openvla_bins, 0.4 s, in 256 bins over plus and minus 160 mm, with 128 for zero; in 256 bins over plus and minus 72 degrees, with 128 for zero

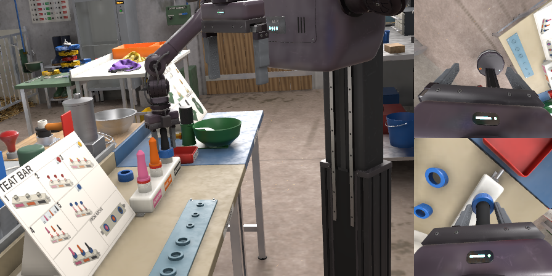R -145 29 1852, 9 96 28, 87 -21 45, 52. L 51 -109 919, 9 96 28, -63 -16 76, 110. Base. Camera 639, -9 -96 -28

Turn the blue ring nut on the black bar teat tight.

128 129 128 127 128 128 146 128 128 128 128 128 128 255 128 128 128
